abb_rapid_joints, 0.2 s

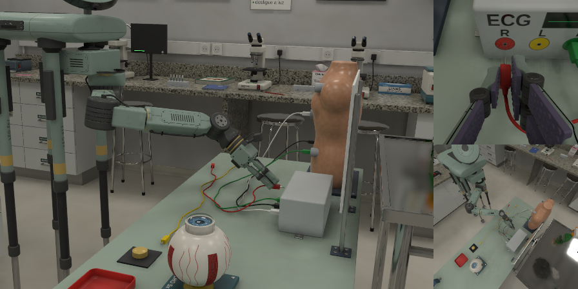R joints 66 93 -98 109 -133 48 62, 877 -99 819, 77 1 -64, 1 -100 0, 12. Torso joints 596. Base. Camera 1152 -1490 1294, -31 92 -25, 95 32 3
MoveAbsJ [66.4,93.2,-98.1,109.1,-132.7,48.4,61.7], vmax, fine, tool0;
g_MoveTo 11.9;
Set_torso [596.2];
Set_base [0.0,0.0,0.0];

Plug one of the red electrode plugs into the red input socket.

MoveAbsJ [65.4,92.4,-98.4,107.6,-133.6,48.2,61.7], vmax, fine, tool0;
g_MoveTo 0.1;
